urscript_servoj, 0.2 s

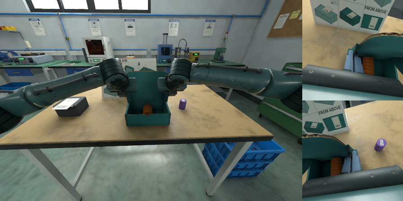R joints 107 33 -93 104 59 -77 73, 582 -104 1005, 75 1 -66, 3 -100 1, 2. L joints 95 31 -77 103 52 -87 68, 579 92 1006, 75 -1 -66, -2 -100 -1, 2. Torso joints 267. Base. Head -3 30. Camera 120 -4 1220, 87 -4 -50, -4 -100 0
servoj([1.8705, 0.5805, -1.6180, 1.8112, 1.0378, -1.3428, 1.2761]) # right
rq_move(250) # right
servoj([1.6599, 0.5330, -1.3526, 1.8045, 0.9088, -1.5150, 1.1920]) # left
rq_move(250) # left
set_torso([0.267])
set_base([0.000, 0.000, 0.0000])
set_head([-0.0440, 0.5223])

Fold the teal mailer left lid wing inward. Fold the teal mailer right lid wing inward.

servoj([1.8529, 0.5887, -1.6749, 1.9485, 0.8256, -1.3764, 1.4981]) # right
rq_move(255) # right
servoj([1.6221, 0.5498, -1.4032, 1.9378, 0.7140, -1.5345, 1.3694]) # left
rq_move(254) # left
set_torso([0.266])
set_base([0.000, 0.000, 0.0001])
set_head([-0.0458, 0.5225])
